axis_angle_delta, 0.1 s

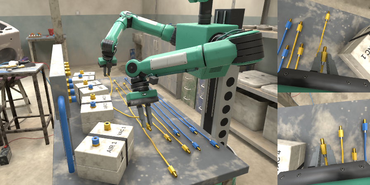R 598 -261 880, 4 -34 -94, -99 -11 0, 15. L 598 449 883, 0 49 -87, 100 7 3, 15. Base. Camera 853 1073 1270, -32 -88 -36, -94 34 -1

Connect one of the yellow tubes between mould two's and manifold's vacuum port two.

right position: -0.3 1.7 3.8; rotation: 0.00 0.01 1.00 7.9; gripper: 0.0
left position: -0.3 -2.0 3.5; rotation: -0.88 -0.32 0.33 8.9; gripper: 0.0
base: 0.0 0.0 0.0
